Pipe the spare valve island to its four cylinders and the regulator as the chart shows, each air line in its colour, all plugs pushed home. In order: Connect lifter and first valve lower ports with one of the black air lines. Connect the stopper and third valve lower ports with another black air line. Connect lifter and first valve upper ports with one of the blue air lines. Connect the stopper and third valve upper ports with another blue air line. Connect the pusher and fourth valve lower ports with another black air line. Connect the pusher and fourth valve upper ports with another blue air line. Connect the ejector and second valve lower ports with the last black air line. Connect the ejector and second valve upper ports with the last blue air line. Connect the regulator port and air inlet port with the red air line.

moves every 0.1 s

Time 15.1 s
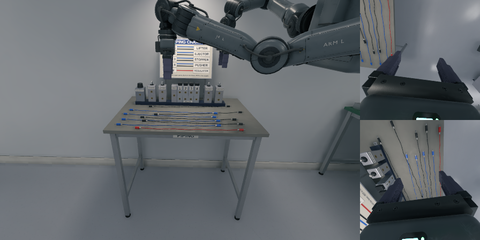C525 R568535511500600500499500400094e630444545 L492532419500600500499500400094e569508382

hold
L499499500
L494497500501502503500
L486492500501504506500
L478487500502507510500
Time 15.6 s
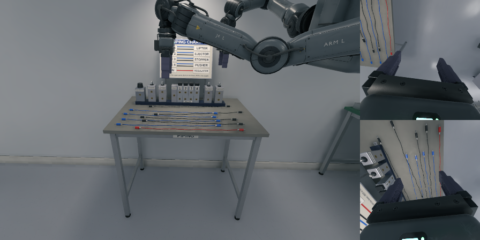C525 R568535511500600500499500400094e630444545 L490531417496600498496498400094e568507381

L469480500503511514500
L463475499502514518500
L457468498500516522500
L453462497498519525500
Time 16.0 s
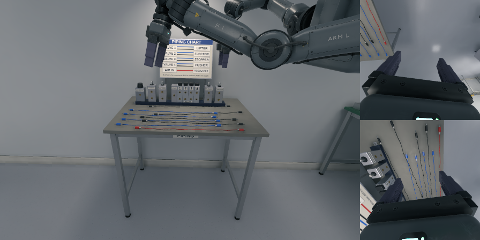C525 R568535511500600500499500400094e630444545 L477520407472595487478481404094e565504374

L452458495495524528500e474494483
L455461490490529529500
L461467486484533530500
L467472485478535531500
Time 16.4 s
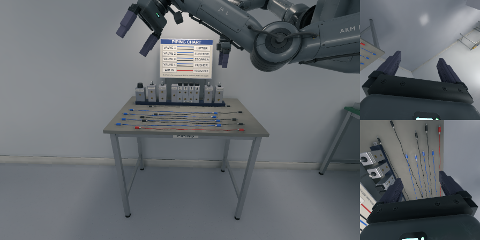C525 R568535511500600500499500400094e630444545 L465504394443579475455446429094e560503359

L474478485471536531500
L481485484465536531500e472503463
L488494483459537531500e473505458
L495508482455537530500e475501455
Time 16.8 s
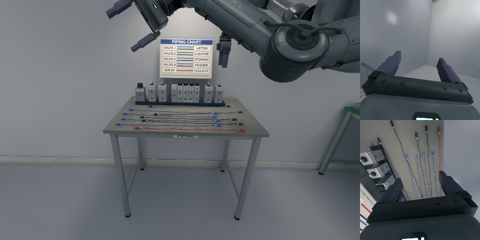C525 R568535511500600500499500400094e630444545 L461496382418549471444420522094e560504339

L492514484461531525500e476493456
L483518486473522517500e478483459
L476523483480517511500e480476459
L472531474481515507500e484476457
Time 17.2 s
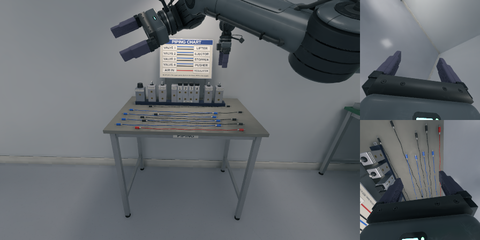C525 R568535511500600500499500400094e630444545 L460504372410538479461451578094e563497318

L471539463480513503500e487477456
L472544454480511499500e489477456
L473547445481509496500e494480456
L476549438482507494500e496482456
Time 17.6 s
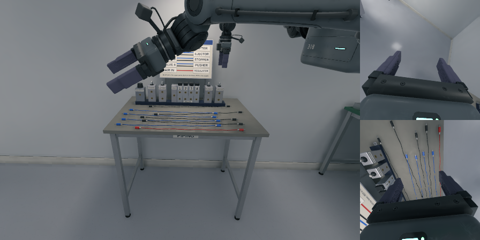C525 R568535511500600500499500400094e630444545 L462523348414549484470479593094e571488299

L481550433483506491500e500485458
L486548430485504489500e502486460
L492546430487503489500e505488462
L498542433489502488500e505491465
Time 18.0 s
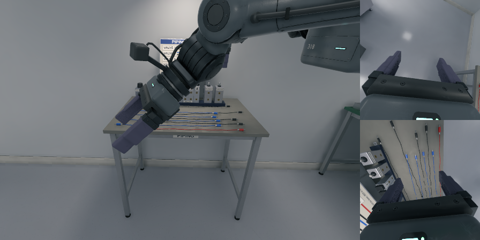C525 R568535511500600500499500400094e630444545 L475545320428567484474495596094e583482285

L503539436491501488500e507492468
L506533444493500488500e507493474
L508529451494500489500e506497478
L508524459495500491500e506498482
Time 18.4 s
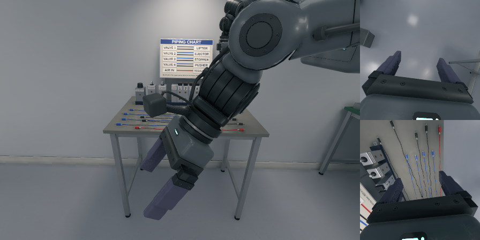C525 R568535511500600500499500400094e630444545 L492560301444581485474500597094e593479277

L509519468497500493500e505498485
L507513477498499494500
L504507487499499496500
L502503495
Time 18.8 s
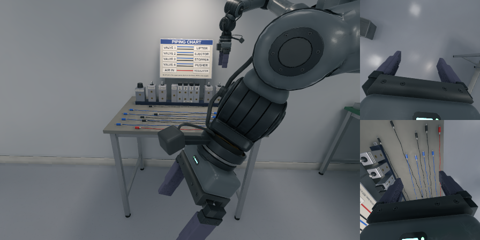C525 R568535511500600500499500400094e630444545 L500566294451586487474500596094e597479274

hold
L500500500
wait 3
R501501500
R502502500499501501500
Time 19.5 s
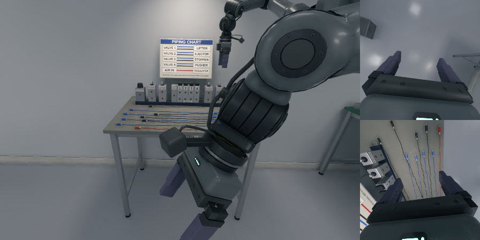C525 R568535511500600500499500400094e630444545 L501567294452587487473500596094e597479274

R503504500498501502500
R504505499498501502500
R504507498497502502500e509508499
R504509497497502503500e510510499
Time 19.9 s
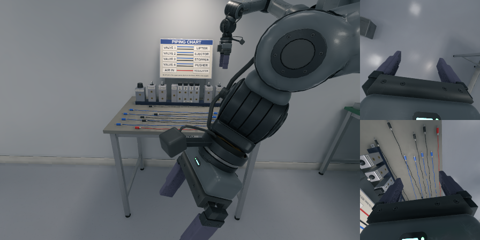C525 R569537512500600495496495400094e633448547 L501567294452587487473500596094e597479274

R505511496496502503500
R503513494495501504500
R501515492494501504500
R499517489494500504500
